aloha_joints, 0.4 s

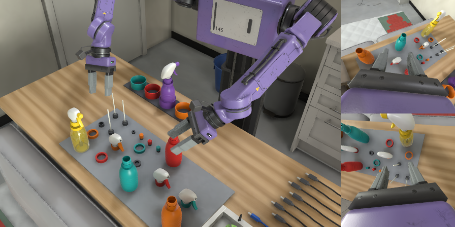R joints 119 56 56 95 83 62 11, 614 -275 194, 40 18 -90, 15 -98 -13, 55. L joints 126 14 22 75 42 -30 108, 704 91 226, 49 -60 -63, -76 -65 3, 52. Torso joints 807. Base. Camera 1284 444 945, -63 -40 -67, -54 84 0
[2.206, 0.237, 0.383, 1.307, 0.733, -0.530, 1.877, 0.56, 2.074, 0.971, 0.973, 1.664, 1.457, 1.088, 0.199, 0.58, 0.807, 0.000, 0.000, 0.000]

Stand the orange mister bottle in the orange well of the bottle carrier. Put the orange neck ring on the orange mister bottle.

[2.023, 0.087, 0.222, 0.899, 0.771, -0.489, 2.149, 0.56, 1.844, 0.947, 1.004, 1.517, 1.488, 0.743, 0.048, 0.58, 0.807, 0.000, 0.000, 0.000]
